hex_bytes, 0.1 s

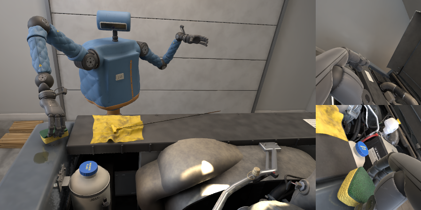R -390 539 760, -10 95 -28, 71 -14 -69, 46, tips 17 12 124, 26 75 125, 6 74 124, -15 70 121. L 318 291 1638, 9 7 -99, -99 7 -9, 96, tips 17 13 122, 29 -106 124, 6 -107 125, -18 -107 121. Camera 578, 3 45 89, 100 -7 0

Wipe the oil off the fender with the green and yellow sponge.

7A583683785A7C8961AB480080080080180D804800800800800800800800800800800800800000800800800800800800800800800800800800
